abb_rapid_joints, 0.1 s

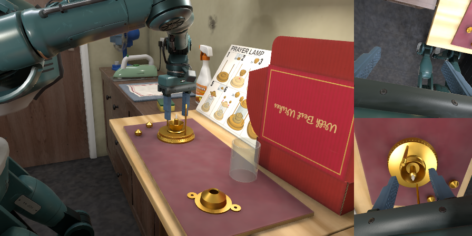R joints 107 10 -116 84 -68 70 -40, 476 -10 85, -1 0 -100, -96 -28 1, 56. L joints 116 70 -84 113 -69 113 -132, 359 323 280, 0 0 -100, 0 -100 0, 110. Torso joints 351. Base. Camera 169 -777 363, 35 87 -33, 93 -37 2
T_ROB_R: MoveAbsJ [107.4,9.6,-116.3,83.7,-68.4,70.3,-40.0], vmax, fine, tool0;
T_ROB_R: g_MoveTo 55.7;
T_ROB_L: MoveAbsJ [115.6,69.8,-84.1,113.0,-68.9,113.3,-131.8], vmax, fine, tool0;
T_ROB_L: g_MoveTo 110.0;
Set_torso [350.7];
Set_base [0.0,0.0,0.0];

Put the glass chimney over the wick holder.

T_ROB_R: MoveAbsJ [109.3,14.3,-114.5,85.5,-68.3,73.1,-49.5], vmax, fine, tool0;
T_ROB_R: g_MoveTo 85.2;
T_ROB_L: MoveAbsJ [115.6,69.6,-84.2,113.0,-68.9,113.4,-131.6], vmax, fine, tool0;
Set_base [-0.1,-0.1,0.0];
